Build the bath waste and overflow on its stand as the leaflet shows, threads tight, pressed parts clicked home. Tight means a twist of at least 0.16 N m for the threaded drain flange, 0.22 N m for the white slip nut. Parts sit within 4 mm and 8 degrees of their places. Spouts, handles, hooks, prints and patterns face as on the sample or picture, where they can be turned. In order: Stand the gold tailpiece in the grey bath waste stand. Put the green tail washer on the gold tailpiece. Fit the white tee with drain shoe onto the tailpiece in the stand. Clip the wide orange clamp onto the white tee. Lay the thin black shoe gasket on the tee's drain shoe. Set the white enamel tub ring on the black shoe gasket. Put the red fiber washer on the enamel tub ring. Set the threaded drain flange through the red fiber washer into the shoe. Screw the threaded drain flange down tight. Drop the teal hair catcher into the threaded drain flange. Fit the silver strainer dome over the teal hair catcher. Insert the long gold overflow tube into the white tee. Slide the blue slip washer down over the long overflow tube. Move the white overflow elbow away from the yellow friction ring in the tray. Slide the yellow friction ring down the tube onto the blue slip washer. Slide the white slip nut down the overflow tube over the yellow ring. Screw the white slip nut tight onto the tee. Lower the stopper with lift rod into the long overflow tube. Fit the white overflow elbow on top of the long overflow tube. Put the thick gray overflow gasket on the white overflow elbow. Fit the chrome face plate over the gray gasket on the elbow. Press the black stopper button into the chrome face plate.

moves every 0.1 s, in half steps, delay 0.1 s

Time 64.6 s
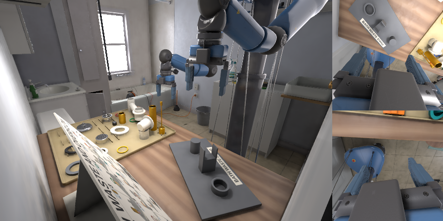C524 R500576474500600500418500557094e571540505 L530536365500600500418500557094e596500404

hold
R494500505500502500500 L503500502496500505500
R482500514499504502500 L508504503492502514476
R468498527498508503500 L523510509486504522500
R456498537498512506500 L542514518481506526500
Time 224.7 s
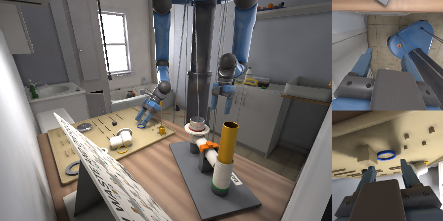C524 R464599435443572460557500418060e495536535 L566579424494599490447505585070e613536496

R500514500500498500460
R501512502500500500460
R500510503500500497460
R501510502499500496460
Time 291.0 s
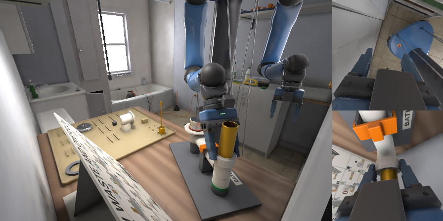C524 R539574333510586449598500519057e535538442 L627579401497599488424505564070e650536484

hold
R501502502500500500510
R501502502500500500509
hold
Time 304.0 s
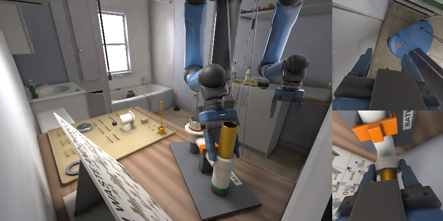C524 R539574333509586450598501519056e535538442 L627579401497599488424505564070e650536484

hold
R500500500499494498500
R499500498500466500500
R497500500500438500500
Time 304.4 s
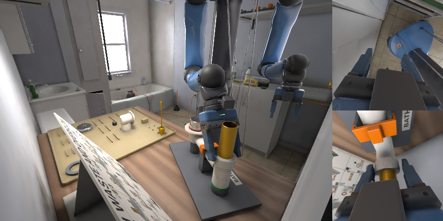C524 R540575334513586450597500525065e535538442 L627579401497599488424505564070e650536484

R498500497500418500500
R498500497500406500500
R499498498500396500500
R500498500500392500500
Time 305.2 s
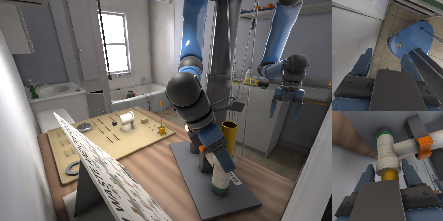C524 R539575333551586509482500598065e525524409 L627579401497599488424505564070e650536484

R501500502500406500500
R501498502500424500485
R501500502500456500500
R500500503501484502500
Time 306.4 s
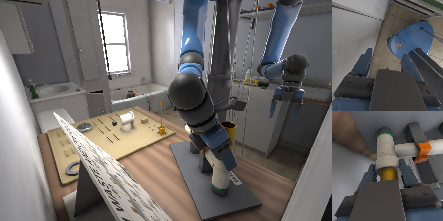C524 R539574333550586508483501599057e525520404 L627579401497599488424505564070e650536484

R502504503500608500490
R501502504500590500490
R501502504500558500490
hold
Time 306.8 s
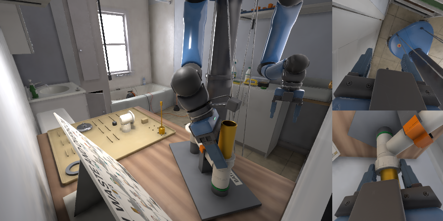C524 R539574333544586474550500587057e528533425 L627579401497599488424505564070e650536484

R502502506500510500500
hold
hold
hold
R499502506500504500500
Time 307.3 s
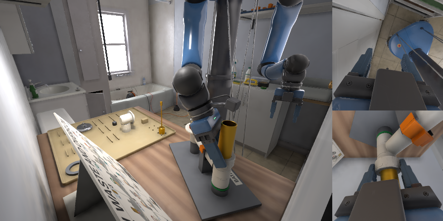C524 R539574333543586472553500585056e529534427 L627579401497599488424505564070e650536484

R499502506500500500500
R501502504500496500500
R501500504500492500510
R498500504
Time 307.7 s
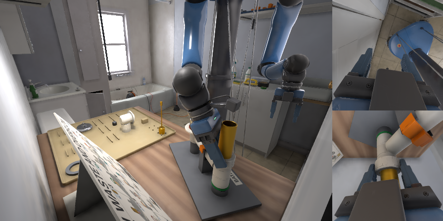C524 R540575333544586474552500586056e529534427 L627579401497599488424505564070e650536484

hold
hold
hold
hold
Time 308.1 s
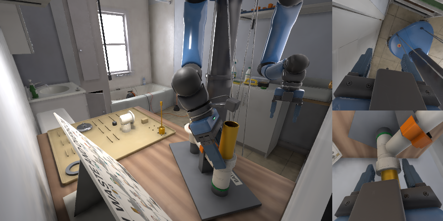C524 R539575333545586474550500587066e528534426 L627579401497599488424505564070e650536484

R498498501
R490490507
R478480513
R467472519
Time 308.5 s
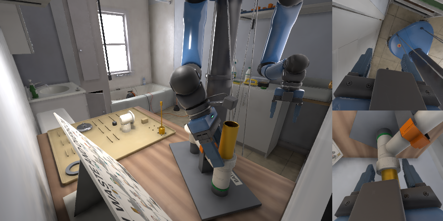C524 R537573334545586474550500587066e528534427 L627579401497599488424505564070e650536484

R460468523498498501500
R461468528494488509500
R464468533487478516500
R464470540479466525500
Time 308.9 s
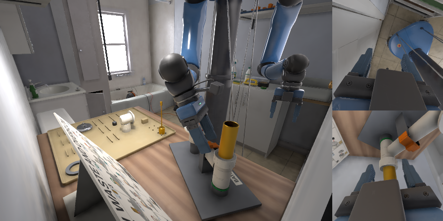C524 R529566340542587474544506590066e526534429 L627579401497599488424505564070e650536484

R468472545474456533468
R470476548475452537500
R474478546475450537500
R477482541478450538500
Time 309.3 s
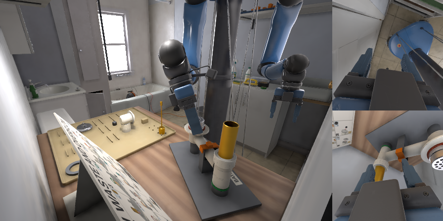C524 R522560350529590468508531595058e528537437 L627579401497599488424505564070e650536484

R478486538481450538500
R480488534482450540500
R480490531483452542500
R483490532484450543500
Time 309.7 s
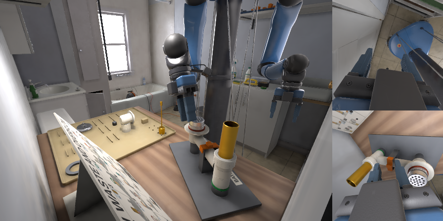C524 R517557358515592462462540583034e531539447 L627579401497599488424505564070e650536484

R483490532487450544500
R484490529490452544500
R485492528492452545500
R485492528494452546500
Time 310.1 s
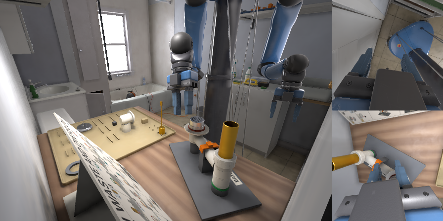C524 R513555365499590456422527557034e534540457 L627579401497599488424505564070e650536484

R485492528496454547500
R485492528499454547500
R485492528499454547500
R485492528500456549500
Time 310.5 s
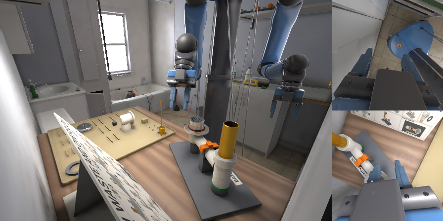C524 R510553371484586451403496524034e537539467 L627579401497599488424505564070e650536484

R487492526504456551500
R487492526507458551500
R487492526509460550500
R486494529511460551500
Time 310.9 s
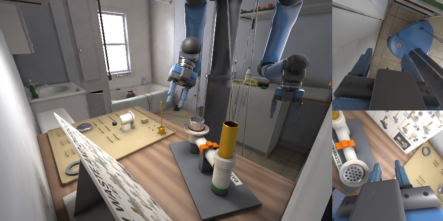C524 R507551377469578446410458491034e539537479 L627579401497599488424505564070e650536484

R486494529514462551500
R486494529515464553500
R486494529518464553500
R486494532521466554500
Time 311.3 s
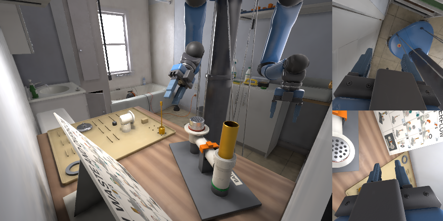C524 R504550384456569443440430461034e539534491 L627579401497599488424505564070e650536484

R486494532523468553500
R487494534525468553500
R485494535525470553500
R485496538527474552500
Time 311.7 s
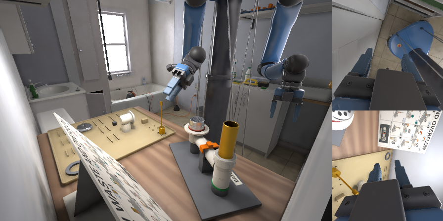C524 R501548391444559442485424437034e537529503 L627579401497599488424505564070e650536484

R484498540530476552500
R484498543533476553500
R485500545536476551500
R483504549539478548500
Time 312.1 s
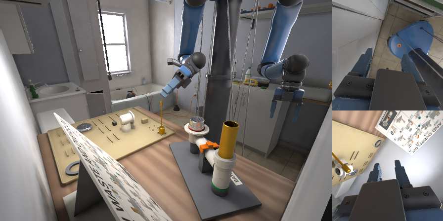C524 R497548400433547443527443422034e532522513 L627579401497599488424505564070e650536484

R483508552541480547500
R484516553540482543500
R485522548538484537500
R488520535532488524500
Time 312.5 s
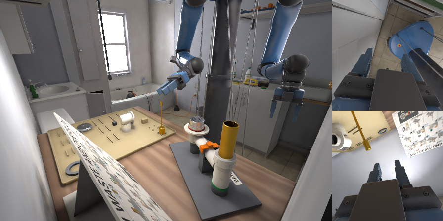C524 R494551412427541445553483417034e528514522 L627579401497599488424505564070e650536484

R493516522523494511500
R497510510512498504500
hold
hold
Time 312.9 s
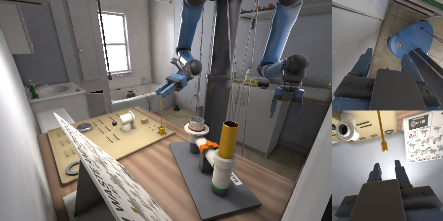C524 R492554416426542448557500418034e530512524 L627579401497599488424505564070e650536484

hold
R500512500500500500490
R503526500
R503530500
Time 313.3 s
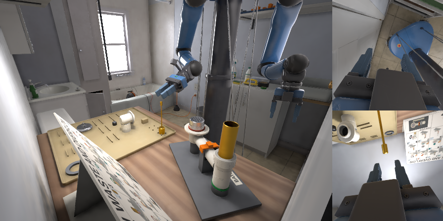C524 R492556416426542448557500418034e530512524 L627579401497599488424505564070e650536484

R500528500
R500522500
R502514499500500500476
R500508500
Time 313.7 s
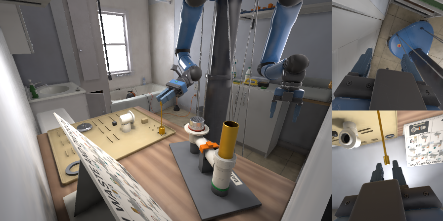C524 R493561416426542448557500418017e528513523 L627579401497599488424505564070e650536484

hold
hold
R500500500
R500490500
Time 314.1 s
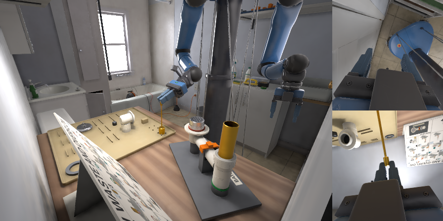C524 R493561416426542448558500418011e528513523 L627579401497599488424505564070e650536484

R499474498
R498450494
R500430483498500504500
R502416457497500507500
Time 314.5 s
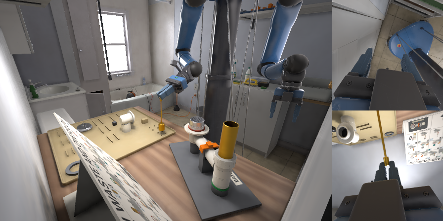C524 R492554415426542448557500418011e529513523 L627579401497599488424505564070e650536484

R503412432496502508500
R509422415496502508500
R518430404497502510500
R527438400496502508500
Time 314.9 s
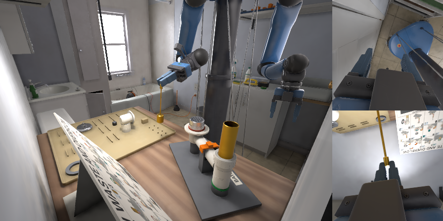C524 R494536399423537448556502417011e528523511 L627579401497599488424505564070e650536484

R533444401496502505500
R539446403496502505500
R547448403
R552450407
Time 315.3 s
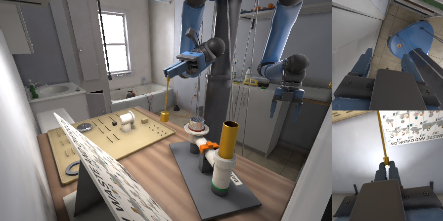C524 R502523377420532449555503416011e529537481 L627579401497599488424505564070e650536484

R556450409497502500500
R560450411499502498500
R565450415499500496500
R571448423499500496500
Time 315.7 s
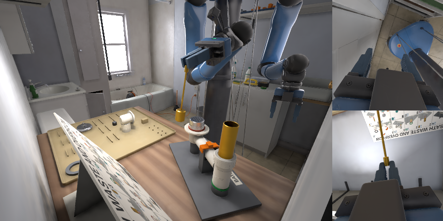C524 R515513357420533450553503415011e538539451 L627579401497599488424505564070e650536484

R575448430501500494500
R577452438501498492500
R573458448503498490500
R561470464501498492500
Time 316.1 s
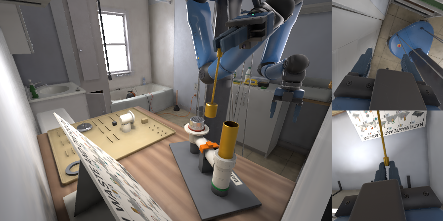C524 R532502342422538451553501416011e550533427 L627579401497599488424505564070e650536484

R543482482500496493500
R521494495
R503498500
R498498501500500500500
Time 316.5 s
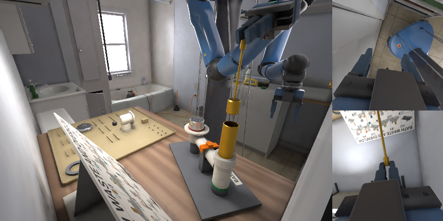C524 R540499338424542450555499416011e556528419 L627579401497599488424505564070e650536484

hold
R499500498
R495506486501502502500
R492512474
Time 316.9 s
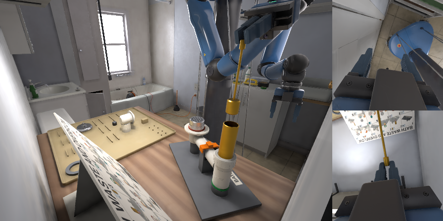C524 R539499337424542450555500416011e556528419 L627579401497599488424505564070e650536484

R492516471
R494520477
R496520491
R500518500
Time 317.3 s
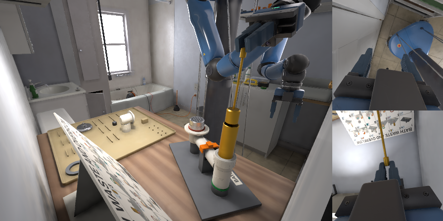C524 R538503331424542451554500416011e555527417 L627579401497599488424505564070e650536484

R501516502
R501524502
R500544500
R498566497
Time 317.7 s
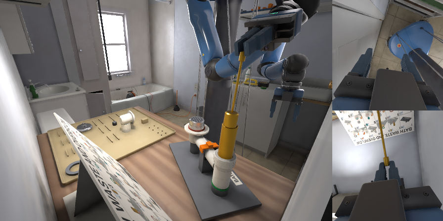C524 R538505333423540450554498416011e554528419 L627579402497599488424505564070e650536484

R494576492
R494562492
R497554500
R501550504
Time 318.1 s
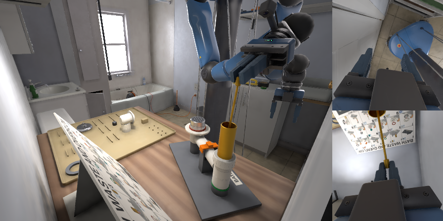C524 R537520331424543451554500416011e552531424 L627579400497599489424505564070e650536484

R502550506
R502552503
R502554499
R499554498
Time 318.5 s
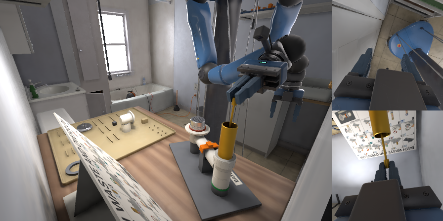C524 R538532332424542451554500416011e550533428 L627579401497599488424505564070e650536484

R499548498
R500540500
R500528503
R500516503
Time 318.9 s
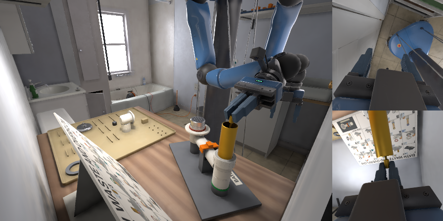C524 R537542332424542451554500416011e549534431 L627579401497599488424505564070e650536484

R501508502
hold
hold
hold
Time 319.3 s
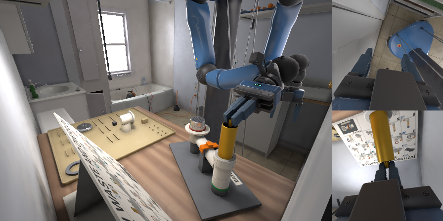C524 R538544332424542451554500416011e548535431 L627579401497599488424505564070e650536484

hold
R500498500500500500510
hold
hold
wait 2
